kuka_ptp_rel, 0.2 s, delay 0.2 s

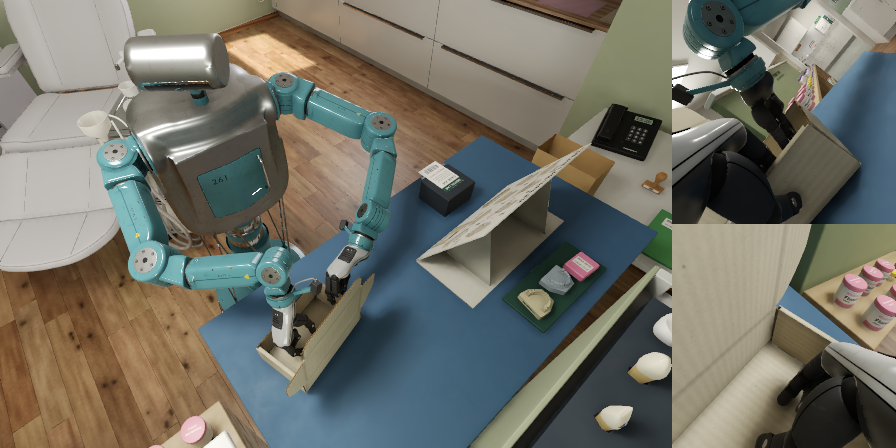R joints 83 13 -70 70 44 -93 124, 648 -86 25, 17 40 -90, 40 -86 -31, 21, tips 15 22 124, 15 72 126, 6 43 75. L joints 85 35 -88 82 118 -24 -55, 607 34 38, 30 -37 -88, -24 86 -45, 0, tips 15 -39 121, 15 -63 125, 6 -45 63. Torso joints 257. Base. Camera 1011 -198 898, -54 33 -77, 58 81 -6

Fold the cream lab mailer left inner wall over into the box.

R: PTP_REL {A1 -0.02, A2 -0.07, A3 0.00, A4 -0.27, A5 0.00, A6 0.15, A7 -0.13}
R: GRIP(28.8)
L: PTP_REL {A1 2.30, A2 -1.48, A3 -3.27, A4 -0.86, A5 -2.46, A6 0.10, A7 4.12}
SET_base({forward -0.1, left 0.1, turn_left 0.04})
